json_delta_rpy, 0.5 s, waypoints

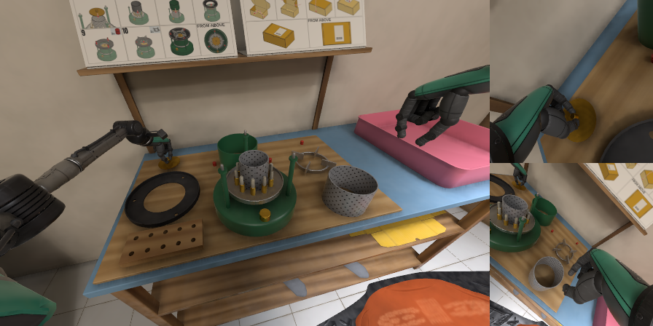R 559 -201 276, 0 0 -100, 77 64 0, 9, tips 15 30 124, 15 64 126, 7 44 74, -10 40 66, -22 39 59. L 633 543 37, -1 0 -100, -99 -12 1, 2, tips 15 -35 124, 16 -59 125, 6 -44 72, -10 -40 64, -22 -39 58. Base. Head 17 29. Camera 155 29 462, 75 26 -60, 29 -96 -4

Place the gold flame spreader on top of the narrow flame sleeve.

{"right": {"position": {"x": -0.2, "y": 0.0, "z": 0.1}, "thumb": {"thumb_x": -0.1, "thumb_y": -0.2, "thumb_z": 0.0}, "index": {"index_x": -0.2, "index_y": -0.6, "index_z": -0.1}, "middle": {"middle_x": -0.1, "middle_y": -0.3, "middle_z": -0.2}, "ring": {"ring_x": 0.0, "ring_y": 0.0, "ring_z": -0.3}, "little": {"little_x": 0.2, "little_y": 0.0, "little_z": 0.0}}, "left": {"position": {"x": -8.1, "y": -33.9, "z": 53.0}, "rotation": {"roll": 0.0, "pitch": 0.1, "yaw": 0.0}, "grip": 0.00, "thumb": {"thumb_x": 0.1, "thumb_y": -8.0, "thumb_z": -2.1}, "index": {"index_x": 1.1, "index_y": 7.6, "index_z": -2.3}, "middle": {"middle_x": 0.0, "middle_y": -0.1, "middle_z": -4.6}, "ring": {"ring_x": 0.1, "ring_y": 0.1, "ring_z": -4.2}, "little": {"little_x": 0.7, "little_y": -0.3, "little_z": -3.7}}}
